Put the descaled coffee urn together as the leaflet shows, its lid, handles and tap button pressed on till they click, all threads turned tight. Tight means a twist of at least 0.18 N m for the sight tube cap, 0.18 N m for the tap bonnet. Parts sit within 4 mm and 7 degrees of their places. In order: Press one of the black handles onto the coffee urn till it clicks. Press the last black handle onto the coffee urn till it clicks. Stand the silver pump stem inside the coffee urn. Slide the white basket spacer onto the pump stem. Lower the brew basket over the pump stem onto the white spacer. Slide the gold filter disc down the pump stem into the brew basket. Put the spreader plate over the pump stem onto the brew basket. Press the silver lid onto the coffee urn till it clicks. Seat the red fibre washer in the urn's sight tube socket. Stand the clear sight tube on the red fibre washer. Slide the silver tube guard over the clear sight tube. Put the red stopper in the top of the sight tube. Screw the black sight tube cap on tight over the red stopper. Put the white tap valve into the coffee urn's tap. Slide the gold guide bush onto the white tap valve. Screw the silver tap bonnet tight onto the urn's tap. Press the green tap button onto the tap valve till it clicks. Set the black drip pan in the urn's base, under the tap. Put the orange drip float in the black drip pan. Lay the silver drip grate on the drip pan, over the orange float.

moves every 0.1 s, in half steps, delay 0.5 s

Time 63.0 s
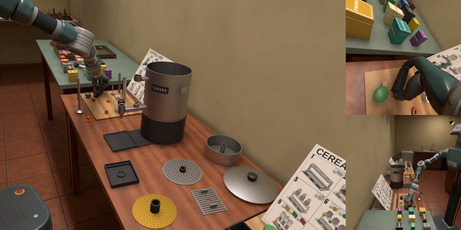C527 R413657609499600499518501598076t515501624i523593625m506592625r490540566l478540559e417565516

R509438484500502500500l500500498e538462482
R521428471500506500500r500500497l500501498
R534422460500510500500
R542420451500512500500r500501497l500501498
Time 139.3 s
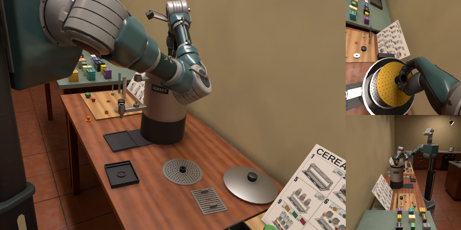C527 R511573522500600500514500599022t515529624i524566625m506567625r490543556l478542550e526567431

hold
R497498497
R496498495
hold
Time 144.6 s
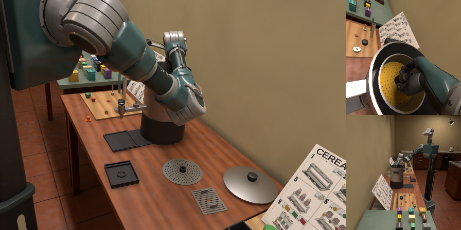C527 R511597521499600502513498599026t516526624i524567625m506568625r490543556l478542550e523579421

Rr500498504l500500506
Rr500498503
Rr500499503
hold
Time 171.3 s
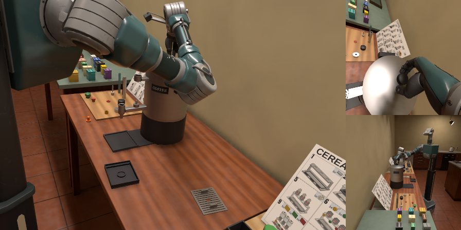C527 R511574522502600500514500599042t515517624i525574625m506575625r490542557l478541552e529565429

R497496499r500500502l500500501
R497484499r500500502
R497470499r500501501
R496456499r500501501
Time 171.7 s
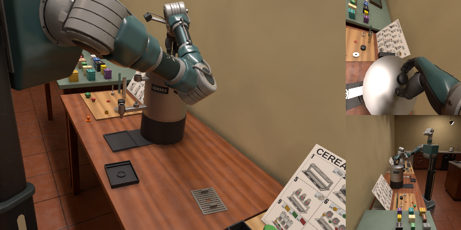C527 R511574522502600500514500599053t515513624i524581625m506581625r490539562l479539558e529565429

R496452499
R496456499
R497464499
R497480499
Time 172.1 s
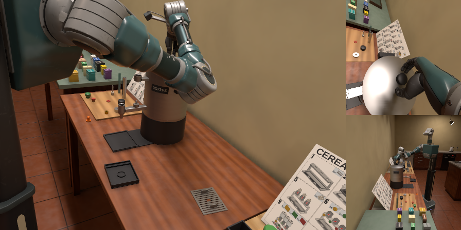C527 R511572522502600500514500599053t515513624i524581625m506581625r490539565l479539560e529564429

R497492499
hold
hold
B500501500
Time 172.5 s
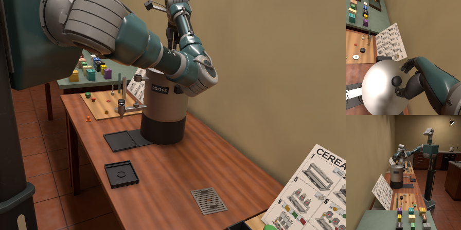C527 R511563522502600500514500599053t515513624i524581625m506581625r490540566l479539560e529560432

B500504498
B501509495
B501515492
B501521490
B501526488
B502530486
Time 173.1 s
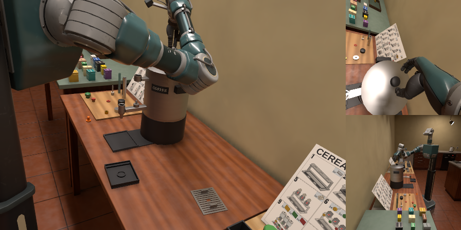C527 R511562522502600500514500599053t515513624i524581625m506581625r490540566l479539560e529559433

B503535484
B503539481
B504544478
B504548476
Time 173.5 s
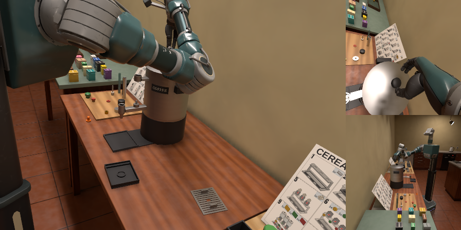C527 R509562523502600500516500599053t515513624i524581625m506581625r490540566l479539560e525559434

B504552475
B504555473
B505559472
B506562470
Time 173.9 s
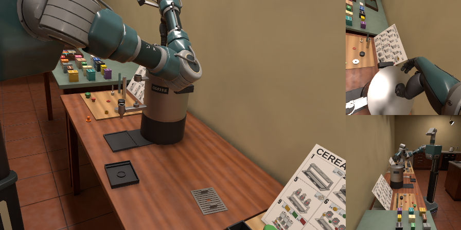C527 R503562527502600500520500598053t515513624i524581625m506581625r490540566l479539560e516559437

B506565468
B506568466
B506570466
B506572465
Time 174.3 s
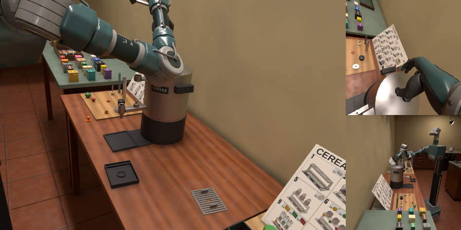C527 R495562533502600500527500596053t515513624i524581625m506581625r490540566l479539560e502559443

B506573464
B507575463
B507576463
B507577463
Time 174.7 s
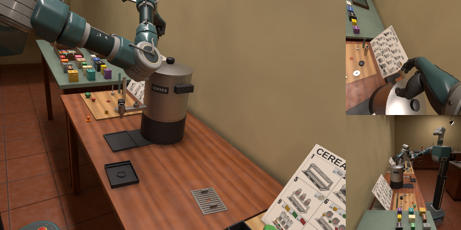C527 R487562541502600500536500593053t515513624i524581625m506581625r490540566l479539560e484559451

B507576463
B507576463
B507576463
B507575463
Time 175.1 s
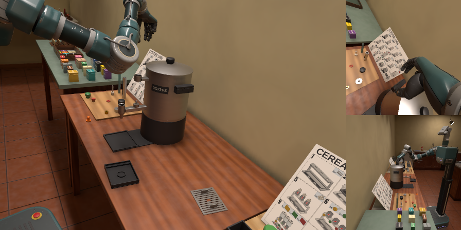C527 R477562551502600500545500589053t515513624i524581625m506581625r490540566l479539560e466559462

B507574464
B507572465
B506571466
B506568466
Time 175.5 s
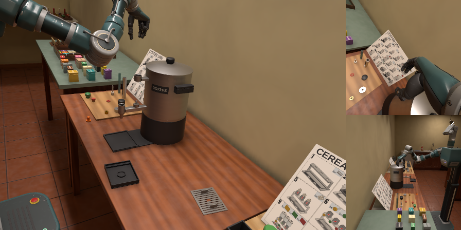C527 R468562564502600499555500584053t515513624i524581625m506581625r490540566l479539560e447559476

B505566468
B505563469
B505560471
B505556472
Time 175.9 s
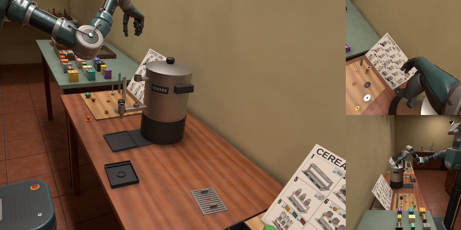C527 R461562576502600499563500578053t515513624i524581625m506581625r490540566l479539560e431559491

B505552475
B504548476
B503545478
B503541480
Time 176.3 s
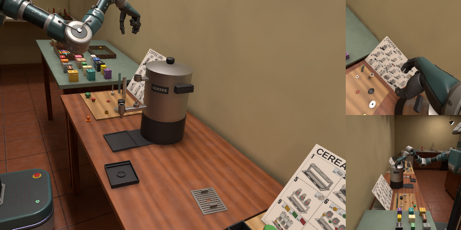C527 R456562588502600499570500572053t515513624i524581625m506581625r490540566l479539560e418559505

B503536483
B502531485
B501526487
B501521490
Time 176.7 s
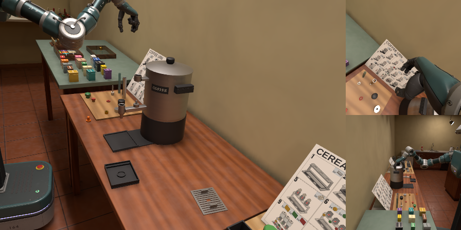C527 R452562598501600499575500566053t515513624i524581625m506581625r490540566l479539560e409559518

B501515492
B501510495
B501506497
hold
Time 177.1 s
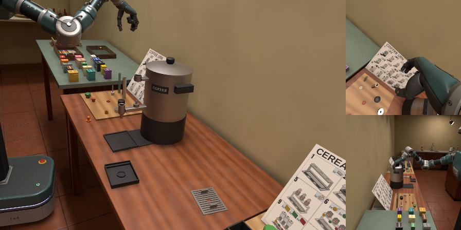C527 R450562605501600499578500562053t515513624i524581625m506581625r490540566l479539560e403559527

hold
hold
hold
Rt500497501i499504501m499494498
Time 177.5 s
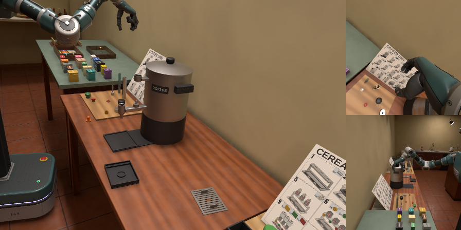C527 R450562608501600499580500560053t515513624i524581625m506581625r490540566l479539560e400559532

Rt500489501i496513501m498479487
Rt500481500i495517500m499467468
Rt500479499i494520498m500472459
Rt501485498i495513498m501484467
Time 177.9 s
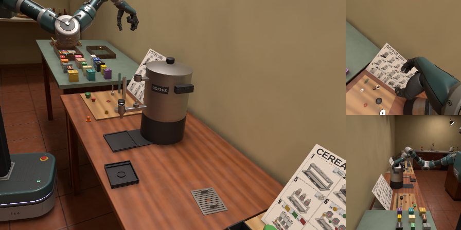C527 R450562608501600499580500560053t515513624i524581625m506581625r490540566l479539560e400559532

hold
Rm501498493
Rm501499494
hold
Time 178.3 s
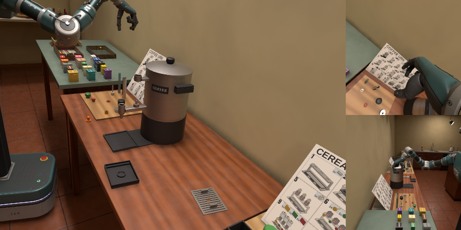C527 R450562608501600499580500560058t515503625i521592626m505560612r490540566l479539560e400559532

hold
hold
hold
hold
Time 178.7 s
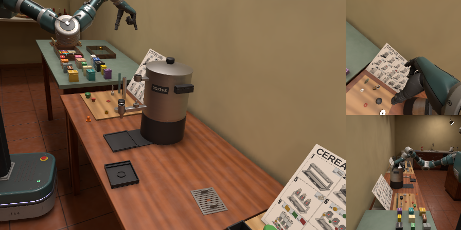C527 R450562608501600499580500560071t515489623i516605624m506544579r490540566l479539560e400559532

hold
R492518496503504501500t499504501i499496501
R488538491507510502500t499511501i499488501
R484560487511516502500t500515501i500483498
R481572483513520502500t500513497i500486495
R477588479514524503500t500511492i500488487
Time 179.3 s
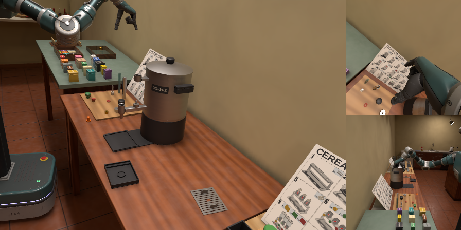C527 R450562608501600499580500560071t516488623i516605624m507543574r490540566l479539560e400559532

R475598477517526505500t501512484i501489485
R475604477518526504500t501510485i501490488
R474604475518528504500t501510489i502491494
R474604475517528505500t500504496i500497499
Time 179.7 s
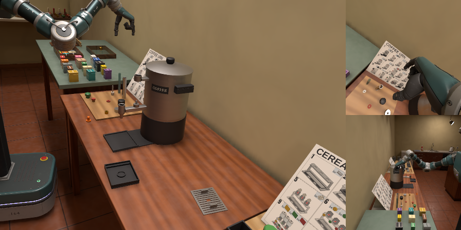C527 R448571606500600504584497554051t515501624i515590624m507543574r490540566l479539560e397564529

R474604475517528505500t500503499i501496500
R475604477518528502500i500499500
R474604475518528502500t500505499i501495499m500500499r500500499l500500499e424544473
R472604476518526504500t500501500i500499500m500501500r499500500l501500500
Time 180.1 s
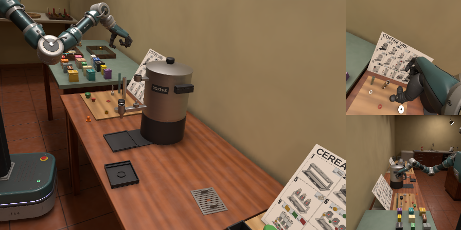C527 R443591602499599517593495537029t516515609i516576608m507543574r490540566l479539560e385578521

R474604475517526505500t500501500i500498500
R475604477517528505500t501506498i501494498m500500498r500500498l500500498
R475602477516528503500t500501500i500501500m500500501r500500501l500499500
R475600479516524503500t500501500r500500501l500500501
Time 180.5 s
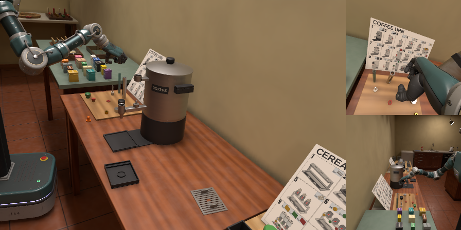C527 R438612597501596529598494517023t516519607i517572608m507543574r490540566l479539560e370590514

R479592482513520502500l500500501
R484578485511518502500e455514512
R486564490507514502500e468510512
R492548495504508501500
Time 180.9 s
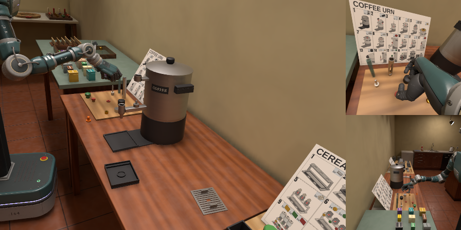C527 R434633592504591540600497497017t517523606i518567606m507544573r490540565l479539559e354598511

R496534499
R497518499
hold
R498500501
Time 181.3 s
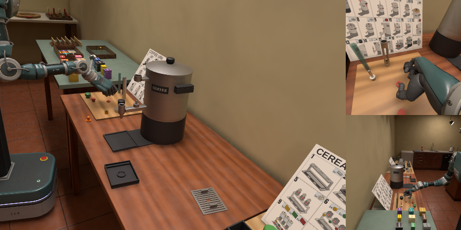C527 R431650589509587548599500483019t516523606i517571607m507544575r490540566l478539560e342603513

hold
hold
hold
hold
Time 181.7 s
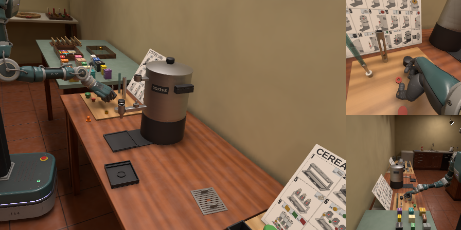C527 R430657588509587549598500481019t516523606i517571607m507544575r490540566l478539560e339604515

R501510515
R503524525
R501530525
R499526515
R500514506
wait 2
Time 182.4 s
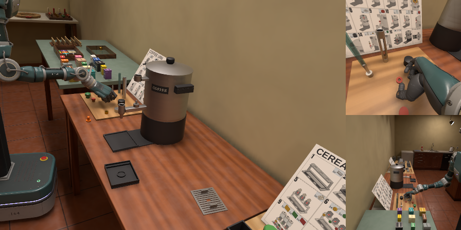C527 R430658590510587549598500481019t516523606i517571607m507544575r490540566l478539560e339604516

hold
hold
hold
hold
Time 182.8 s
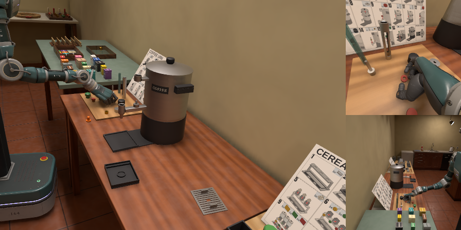C527 R431663592510587549598500481019t516523606i517571607m507544575r490540566l478539560e340605521

R499500503
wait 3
R498500501
R498502501
R498504501
R498504501
R497504499
R498500501
hold
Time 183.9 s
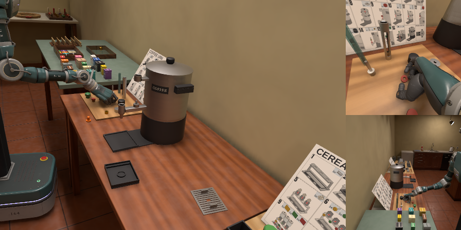C527 R431663592510587549598500481019t516523606i517571607m507544575r490540566l478539560e340605521

hold
hold
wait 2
Rt500501500i500499500
R498498501t501506500i501494500
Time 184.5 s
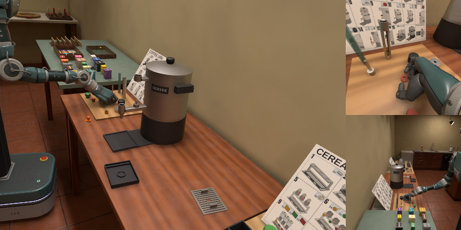C527 R431664592510587549598500481019t517523606i517571607m507544575r490540566l478539560e340605521

Rt501512500i501489500
Ri501489500
Ri500495500
R498500501t499498500i500499499m500500499
R498502501t500497498i501497497m500500498r500500498l501500499
Rt499500497i501494496m500500497r500500497l501500497
R498502501t500502498i501495498m500500497
Rt500505498i500495499m500500497r500500497
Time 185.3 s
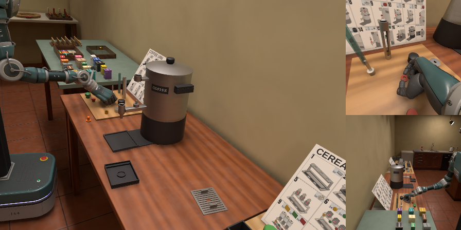C527 R431663592510587549598500481007t518531607i518563608m507544575r490540566l478539560e340605521

R498502501m500500497r500500497l501501497
Rt500505498i501493498m500500497
Rm500500497r500500497
Rm500500497r500501497l500500498
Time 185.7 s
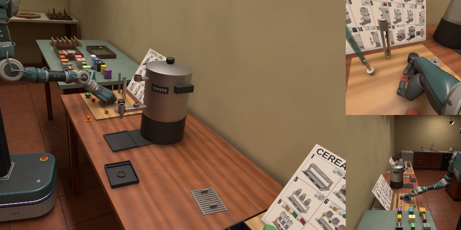C527 R431664592510587549598500481009t518529606i518562607m507544573r490540566l479539559e340605521

Rm500500497l500500498
hold
Rm500500497r500501498l500501498
R498498501
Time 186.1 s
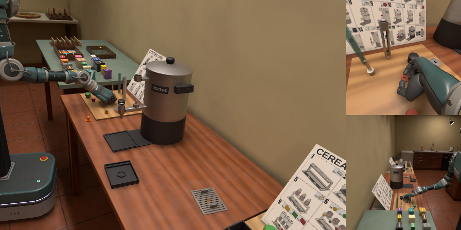C527 R431664592510587549598500481007t518530606i518562607m507544569r490540561l479540555e340605521

R498486501
R497470499t499504497m500501499r500501499l500501499
R503452484
R512442462
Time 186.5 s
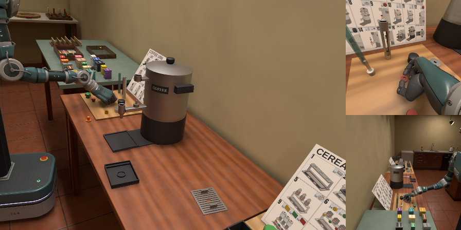C527 R431664592510587549598500481007t518530606i518562608m507544565r490541558l479540553e340605521

R521438441r499501499
R526440426
R529442417e522462422
R530444412e524456419
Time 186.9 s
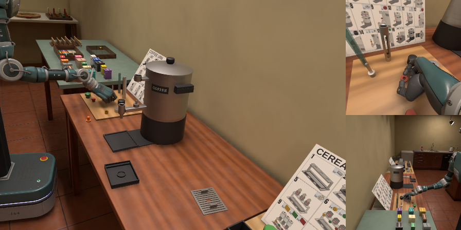C527 R431660592510587549598500481007t518531607i518562608m507544563r490542557l478541551e340605520

R529444411e522452420
R531446410e520448422
R531446410e519444425
R533446409e517440430
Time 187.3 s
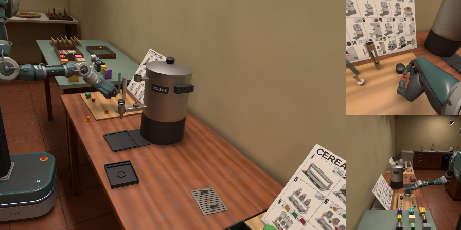C527 R436648579510587549598500481007t518531607i518562608m507545563r490543556l478542551e342601509

R530448408e516436432
R532448407e513432438
R529450406e513430442
R531450405e512428446
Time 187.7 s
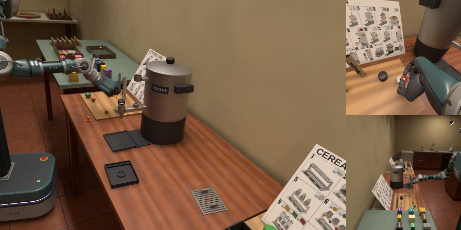C527 R442637561509587549598500481007t518531607i518562608m507545563r490543556l478542551e347592493

R531456405500502500500e513430453
R533456405
R533460403
R532464401
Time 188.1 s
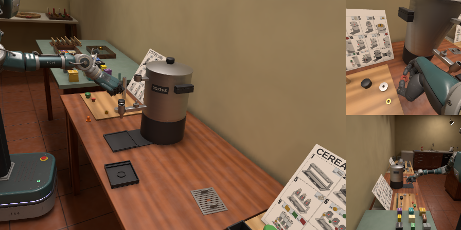C527 R448627544509587549598500481007t518531607i518562608m507545563r490543556l478542551e350579480

R532474401
R534480400
R545490424
R558498460
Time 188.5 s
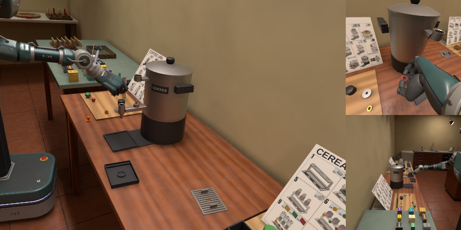C527 R456618524509587549598500481007t518531607i518562608m507545563r490543556l478542551e352565470

R560504501
R553504529
R539504537
R526502529
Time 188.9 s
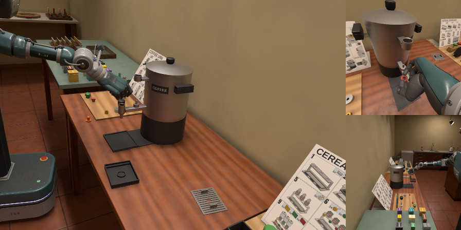C527 R464612501510587549598500481007t518531607i518562608m507545563r490543556l478542551e355557467

R513500517499502498500i502492496
R505498509
hold
hold
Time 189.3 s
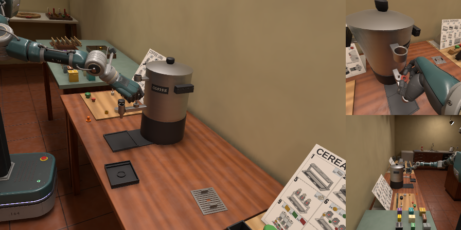C527 R477613501509587549598500481007t518531607i518562608m507545563r490543556l478542551e364563475

hold
hold
hold
R494498502
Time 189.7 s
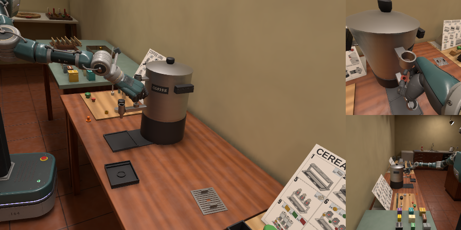C527 R480613504510587549598500480007t518531606i519562608m507545563r490543556l478542551e368565479

R494496502
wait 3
R497500503
R498502505
R498504505
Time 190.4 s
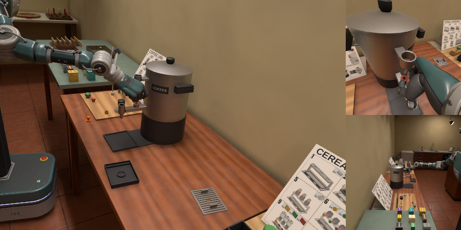C527 R479613504511587549598499480007t518531606i519562608m507545563r490543556l478542551e368565479

R498506505
R497506503
R496508501
R496506501
R497506503
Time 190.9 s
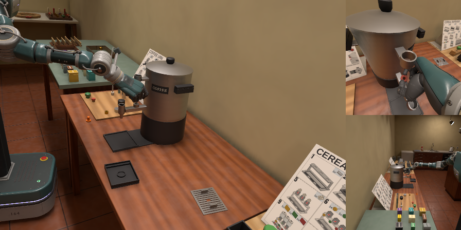C527 R480614504511587549598499480007t518531606i519562608m507545563r490543556l478542551e368565479

R499506503
R498506501
R496506501
R496506501
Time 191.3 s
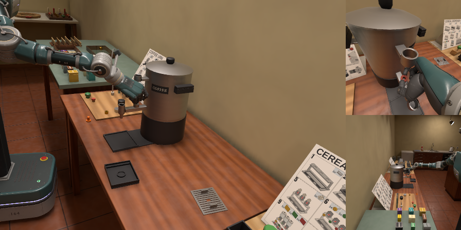C527 R480615504511587549598499480007t518531606i519562608m507545563r490543556l478542551e368565480

R496508501
R496506501
R497506503
R497506503
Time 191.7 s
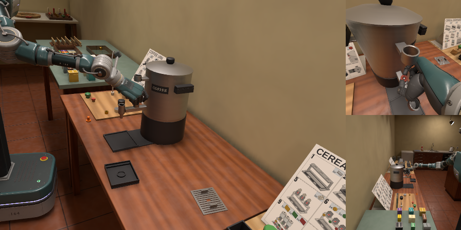C527 R480617504511586549598499480007t518531606i519562608m507545563r490543556l478542551e368566480

R497506503
Rt499503498i501492495
hold
R496498501
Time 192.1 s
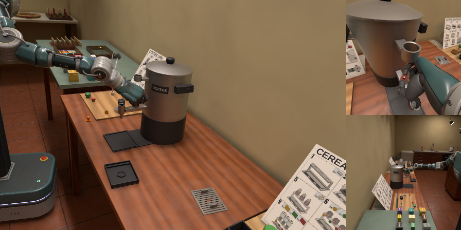C527 R480619504511587549598499480007t518531606i519562608m507545563r490543556l478542551e368567481

hold
Rt499502499i500494497
Rt500501500i500499500
Rt500499500i500501500
